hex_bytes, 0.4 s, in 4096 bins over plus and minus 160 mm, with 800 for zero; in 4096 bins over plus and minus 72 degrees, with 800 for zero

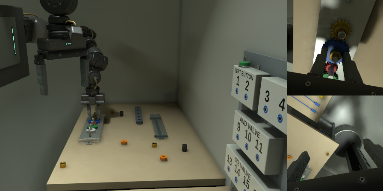R -198 161 671, 0 100 0, -64 0 -77, 110. L -249 469 1284, 0 100 0, 100 0 6, 31. Base. Camera 517, 0 27 96, 100 0 0

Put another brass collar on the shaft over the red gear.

80080080080080080000092D887592800800800A9F800800800
